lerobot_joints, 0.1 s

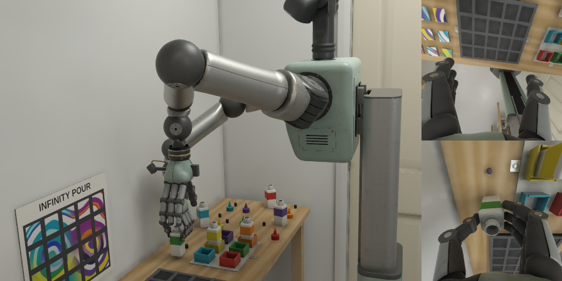R joints 80 4 -115 62 -62 3 -31, 572 -32 909, -1 0 -100, -100 -4 1, 37, tips 0 -28 145, 23 27 146, 0 27 147, -23 27 146. L joints 126 55 -131 134 -69 7 -107, 393 276 1125, 0 0 -100, 0 -100 0, 126, tips 0 76 145, 23 -74 147, 0 -74 147, -23 -74 147. Torso joints 907. Base. Camera -159 1394 1575, 37 -91 -20, -93 -37 -4
{"right_j1.pos": 80.2, "right_j2.pos": 4.0, "right_j3.pos": -115.3, "right_j4.pos": 62.1, "right_j5.pos": -62.3, "right_j6.pos": 3.3, "right_j7.pos": -31.3, "right_grip.pos": 29, "right_thumb_x.pos": 0.0, "right_thumb_y.pos": -27.6, "right_thumb_z.pos": 144.5, "right_index_x.pos": 23.0, "right_index_y.pos": 27.0, "right_index_z.pos": 146.4, "right_middle_x.pos": 0.0, "right_middle_y.pos": 27.2, "right_middle_z.pos": 146.6, "right_ring_x.pos": -23.0, "right_ring_y.pos": 27.0, "right_ring_z.pos": 146.3, "left_j1.pos": 125.9, "left_j2.pos": 55.1, "left_j3.pos": -131.4, "left_j4.pos": 133.6, "left_j5.pos": -68.9, "left_j6.pos": 7.0, "left_j7.pos": -107.4, "left_grip.pos": 100, "left_thumb_x.pos": 0.0, "left_thumb_y.pos": 75.7, "left_thumb_z.pos": 144.9, "left_index_x.pos": 23.0, "left_index_y.pos": -74.1, "left_index_z.pos": 146.5, "left_middle_x.pos": 0.0, "left_middle_y.pos": -74.1, "left_middle_z.pos": 146.5, "left_ring_x.pos": -23.0, "left_ring_y.pos": -74.1, "left_ring_z.pos": 146.5, "t1.pos": 907.4, "forward.pos": 0.0, "left.pos": 0.0, "turn_left.pos": 0.0}

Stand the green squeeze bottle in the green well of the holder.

{"right_j1.pos": 82.6, "right_j2.pos": 9.2, "right_j3.pos": -112.5, "right_j4.pos": 75.2, "right_j5.pos": -65.2, "right_j6.pos": -0.9, "right_j7.pos": -24.6, "right_grip.pos": 18, "right_thumb_x.pos": 0.0, "right_thumb_y.pos": -14.8, "right_thumb_z.pos": 140.9, "right_index_x.pos": 23.0, "right_index_y.pos": 20.0, "right_index_z.pos": 144.7, "right_middle_x.pos": 0.0, "right_middle_y.pos": 19.1, "right_middle_z.pos": 144.8, "right_ring_x.pos": -23.0, "right_ring_y.pos": 20.1, "right_ring_z.pos": 144.8, "left_j1.pos": 126.0, "left_j2.pos": 55.1, "left_j3.pos": -131.3, "left_j4.pos": 133.8, "left_j5.pos": -69.0, "left_j6.pos": 6.9, "left_j7.pos": -107.3, "left_grip.pos": 100, "left_thumb_x.pos": 0.0, "left_thumb_y.pos": 75.8, "left_thumb_z.pos": 144.9, "left_index_x.pos": 23.0, "left_index_y.pos": -74.1, "left_index_z.pos": 146.5, "left_middle_x.pos": 0.0, "left_middle_y.pos": -74.1, "left_middle_z.pos": 146.5, "left_ring_x.pos": -23.0, "left_ring_y.pos": -74.1, "left_ring_z.pos": 146.5, "t1.pos": 907.4, "forward.pos": 0.2, "left.pos": 0.1, "turn_left.pos": 0.0}
